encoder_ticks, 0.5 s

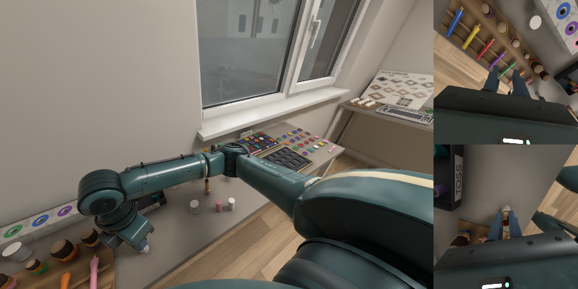R joints 69 9 -78 106 72 -103 151, 347 33 53, 1 0 -100, -85 -52 -1, 14. L joints 110 70 -100 118 -80 94 -101, 385 302 162, 1 0 -100, 51 -86 1, 30. Torso joints 329. Base. Camera 102 -48 474, 69 -45 -57, -54 -84 0
2837,2156,1158,3257,2865,872,3767,14,3294,2843,915,3395,1133,3116,899,30,329,0,0,2048

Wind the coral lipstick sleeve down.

2822,2153,1170,3261,2852,860,3889,0,3295,2843,915,3395,1134,3117,900,30,329,0,0,2048
